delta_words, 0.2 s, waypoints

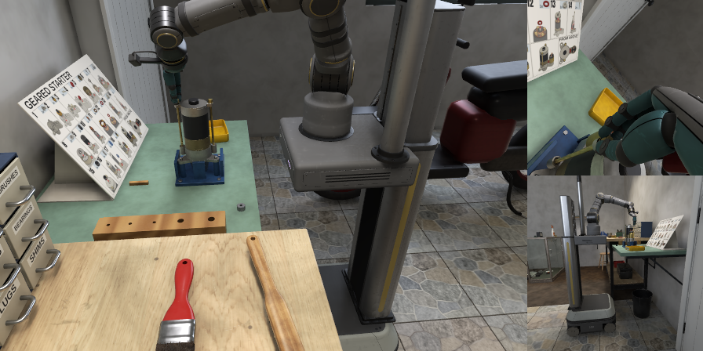R -221 333 900, 0 100 0, -13 0 99, 3, tips 14 30 105, 20 45 105, 5 47 105. Base. Camera 1379, 0 53 85, 100 0 0

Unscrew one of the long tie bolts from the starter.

R up 1 ccw 32 close 3t499514495i499496499m500494497 B500500500
